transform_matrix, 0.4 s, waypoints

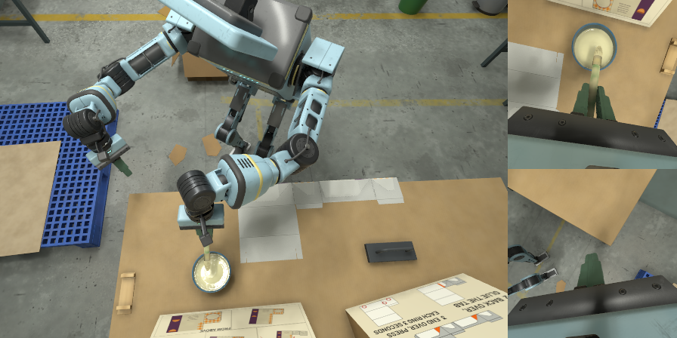R 645 -183 841, 13 41 -90, 95 -30 0, 0. L 714 172 910, 23 12 -96, 49 -87 1, 14. Base. Camera 811 337 1679, -40 -16 -90, -45 89 4
right matrix: 0.271 0.954 0.127 0.645 0.860 -0.300 0.413 -0.183 0.432 -0.003 -0.902 0.841; gripper: 0.000
left matrix: 0.839 0.491 0.233 0.714 0.475 -0.871 0.124 0.172 0.264 0.007 -0.965 0.910; gripper: 0.014
base: 0.000 0.000 0.000

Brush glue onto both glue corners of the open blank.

left matrix: 0.928 0.249 0.279 0.677 0.242 -0.968 0.059 0.141 0.285 0.012 -0.959 0.911; gripper: 0.000
